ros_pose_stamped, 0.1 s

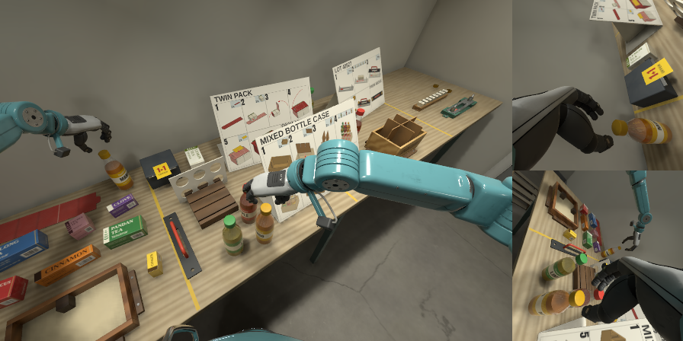R 411 -26 213, 30 0 -95, 17 98 5, 41, tips 15 19 125, 24 75 125, 6 75 125. L 624 505 213, 21 30 -93, -89 44 -6, 41, tips 15 -19 124, 24 -75 125, 7 -75 125. Base. Head 0 48. Camera 112 0 648, 67 0 -74, 0 -100 0
right_pose: {position: {x: 0.4106, y: -0.0265, z: 0.2131}, orientation: {x: 0.086, y: 0.984, z: 0.013, w: 0.153}}
right_gripper: {position: 0.0410}
right_thumb: {thumb_x: 0.0150, thumb_y: 0.0189, thumb_z: 0.1248}
right_index: {index_x: 0.0239, index_y: 0.0748, index_z: 0.1255}
right_middle: {middle_x: 0.0063, middle_y: 0.0750, middle_z: 0.1250}
left_pose: {position: {x: 0.6244, y: 0.5050, z: 0.2127}, orientation: {x: -0.523, y: 0.831, z: 0.071, w: 0.174}}
left_gripper: {position: 0.0414}
left_thumb: {thumb_x: 0.0146, thumb_y: -0.0187, thumb_z: 0.1245}
left_index: {index_x: 0.0238, index_y: -0.0749, index_z: 0.1255}
left_middle: {middle_x: 0.0068, middle_y: -0.0752, middle_z: 0.1251}
base: {forward: 0.0000, left: 0.0000, turn_left: 0.000}
head: {pan: -0.001, tilt: 0.832}

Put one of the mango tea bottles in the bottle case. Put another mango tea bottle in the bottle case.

right_pose: {position: {x: 0.4106, y: -0.0265, z: 0.1966}, orientation: {x: 0.086, y: 0.984, z: 0.013, w: 0.153}}
right_thumb: {thumb_x: 0.0152, thumb_y: 0.0186, thumb_z: 0.1248}
right_index: {index_x: 0.0239, index_y: 0.0748, index_z: 0.1254}
right_middle: {middle_x: 0.0063, middle_y: 0.0751, middle_z: 0.1249}
left_pose: {position: {x: 0.6244, y: 0.5049, z: 0.1968}, orientation: {x: -0.523, y: 0.831, z: 0.071, w: 0.174}}
left_thumb: {thumb_x: 0.0147, thumb_y: -0.0185, thumb_z: 0.1245}
left_index: {index_x: 0.0238, index_y: -0.0750, index_z: 0.1254}
left_middle: {middle_x: 0.0068, middle_y: -0.0753, middle_z: 0.1250}
head: {pan: -0.002, tilt: 0.832}
